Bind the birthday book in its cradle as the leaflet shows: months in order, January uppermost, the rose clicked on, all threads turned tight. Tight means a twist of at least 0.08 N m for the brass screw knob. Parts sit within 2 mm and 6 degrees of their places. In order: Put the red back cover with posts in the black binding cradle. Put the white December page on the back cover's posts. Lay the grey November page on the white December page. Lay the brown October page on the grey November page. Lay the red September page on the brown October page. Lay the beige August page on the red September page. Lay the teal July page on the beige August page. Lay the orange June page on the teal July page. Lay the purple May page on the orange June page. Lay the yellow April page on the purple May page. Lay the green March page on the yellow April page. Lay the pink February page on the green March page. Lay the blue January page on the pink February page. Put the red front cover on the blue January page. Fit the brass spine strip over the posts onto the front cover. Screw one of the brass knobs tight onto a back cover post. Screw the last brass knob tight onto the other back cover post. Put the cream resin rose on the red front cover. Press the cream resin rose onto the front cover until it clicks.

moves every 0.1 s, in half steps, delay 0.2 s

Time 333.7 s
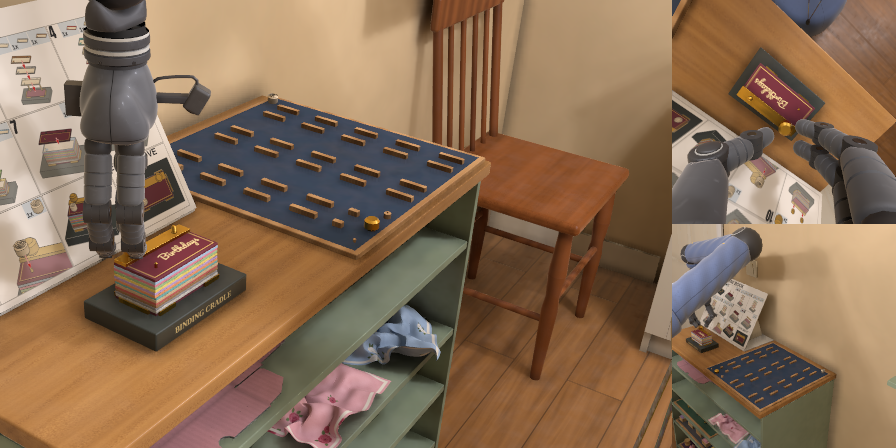C528 R455609455500600500507500400024t500476676i515523677m485523678e518492539

R578496554501432499500e541466562
R585502561501424499500e546470568
R584504562501422499500e548474570
R584502562501424499500e550476570
R587502562500424497500e553478567
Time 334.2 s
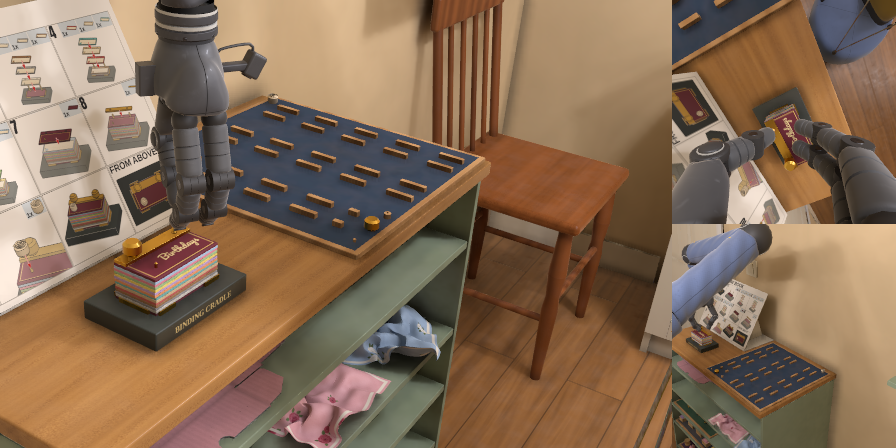C528 R471606467499600500554501416023t500477676i515522678m485522678e528483552

R587504562500424497500e556480567
R582504558501424499500e554482562
R575506554501422499500e548488554
R568510547501428499500e544494550
R569522549501456499500e539506552
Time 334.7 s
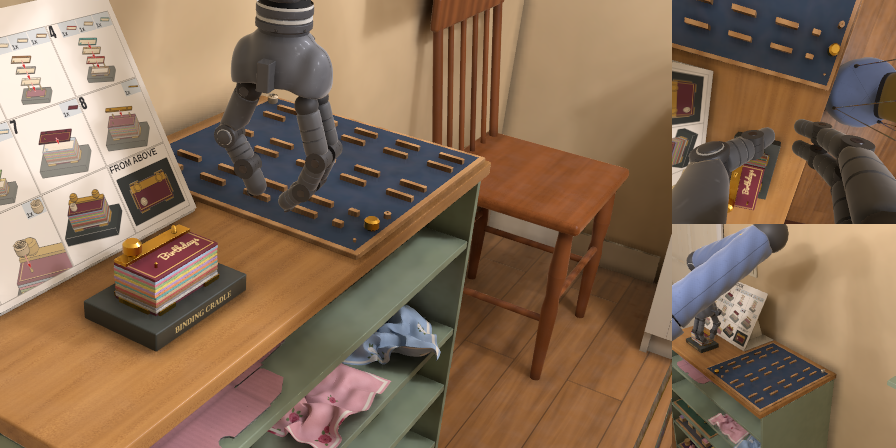C528 R494608484499600500596501472023t500476676i515523678m485522678e543477570

R575532554e541518562
R575540554e537530563
R568544547e531530555
R551536536
R534524522
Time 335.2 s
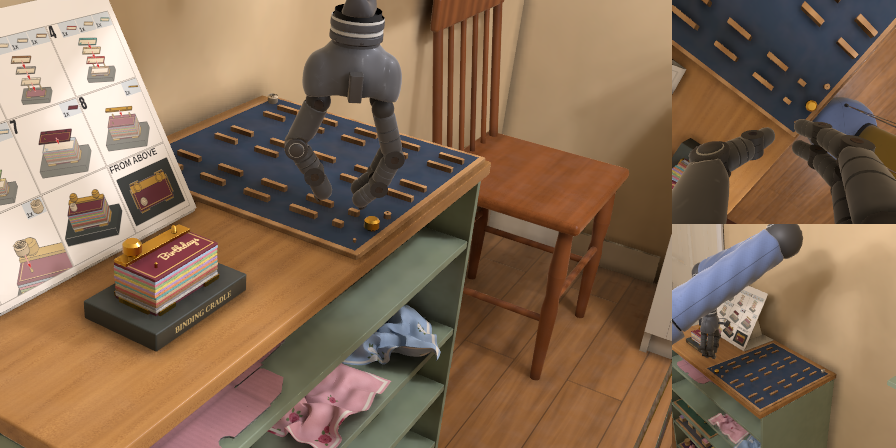C528 R513615498499600500600501506023t500476676i515523678m485522678e555478584

R520512510
R512506505
hold
hold
hold
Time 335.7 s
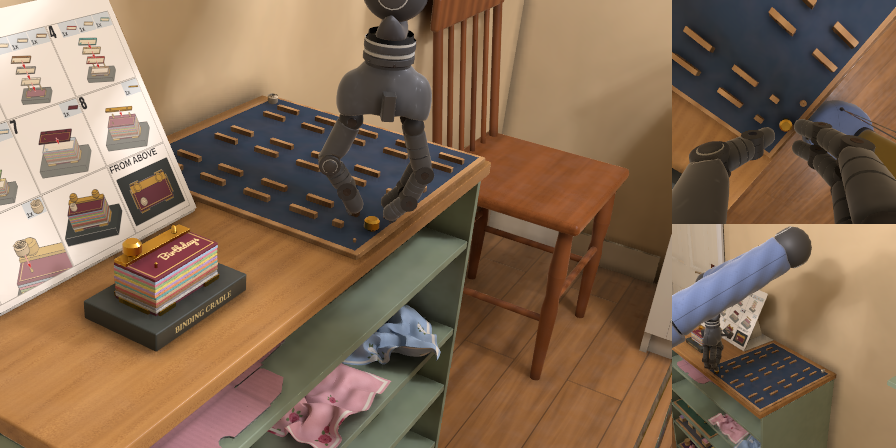C528 R522622504500600500600500506023t500476676i515523678m485522678e558483591

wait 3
R501502496
R500506494
R500512494
R501516496
R500516497
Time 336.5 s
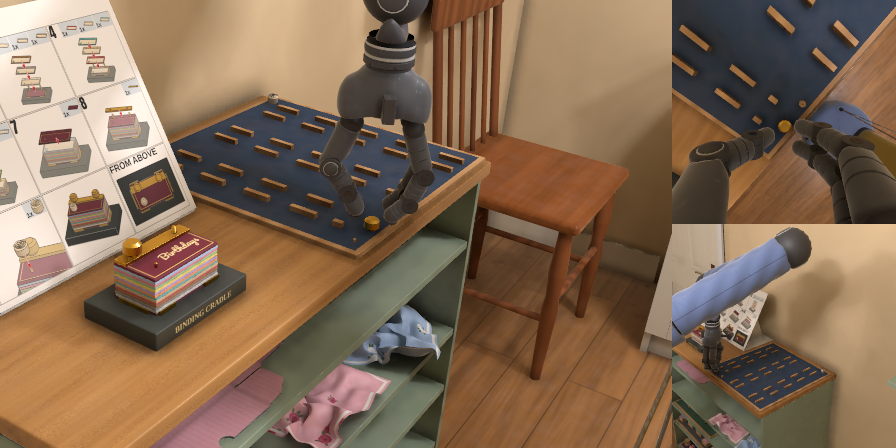C528 R522623504500600500600500506023t500476676i515523678m485522678e557483590

R500512497
R501510499
R501508499
hold
hold
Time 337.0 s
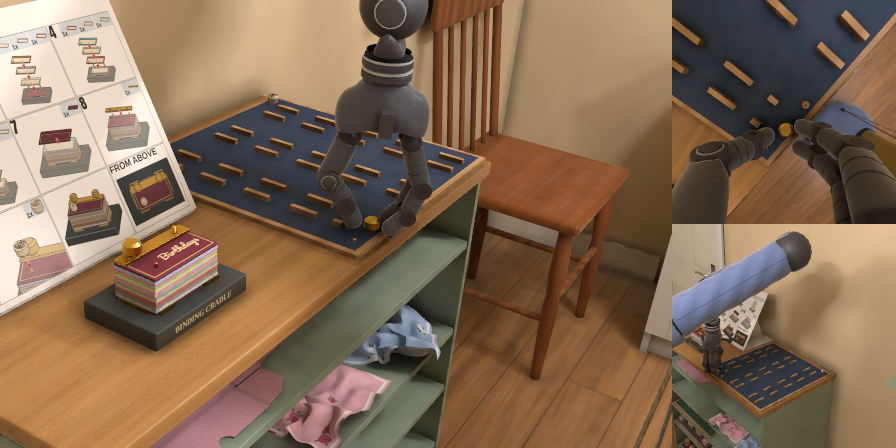C528 R522627504500600500600500506023t500476676i515523678m485522678e555486590

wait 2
Rt500504500i500495500m500495500
Rm500494500
Rt500505500i500494500m500494500
Rt500505501i500494500m500494500
Rt500504501i500499500
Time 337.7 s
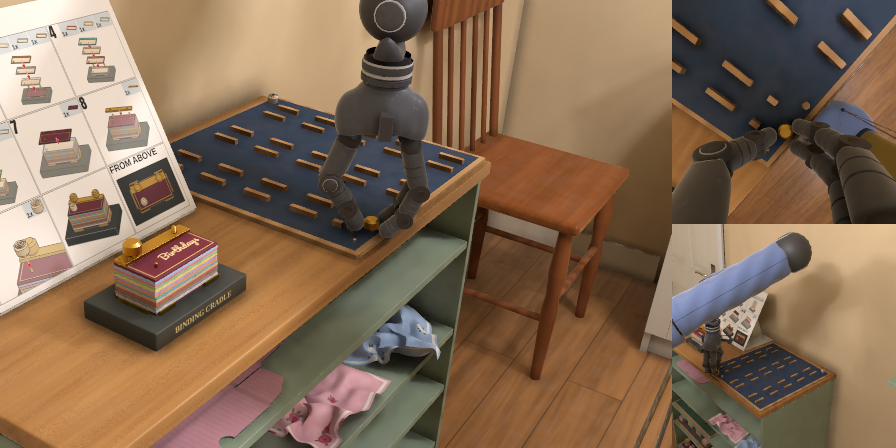C528 R522627504500600500600500506016t500480676i515519678m485518678e555487590

Rt500501499i500498499m500498499
Rt500503498i500496498m500496498
Rt500502498
Rt500504499i500494499m500497499
hold
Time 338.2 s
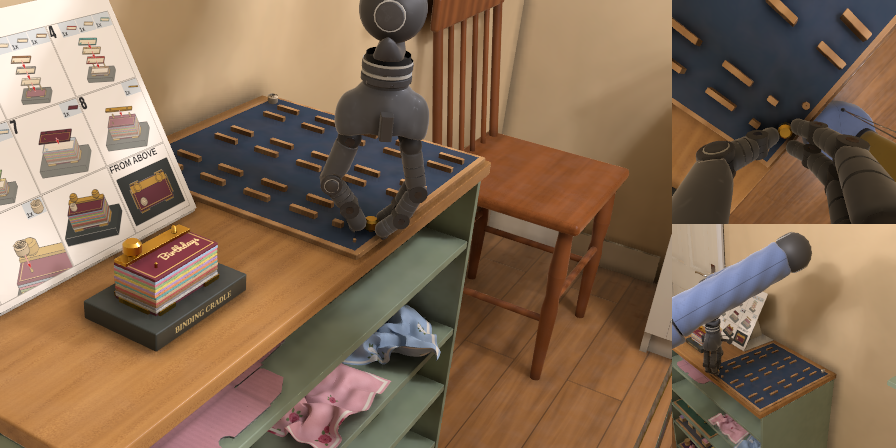C528 R522627504500600500600500506011t500482676i515518678m485514678e555487590

Ri500495499
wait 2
R503488497
R501476496e514482505
R497466494500496500500
R491462492500486500500
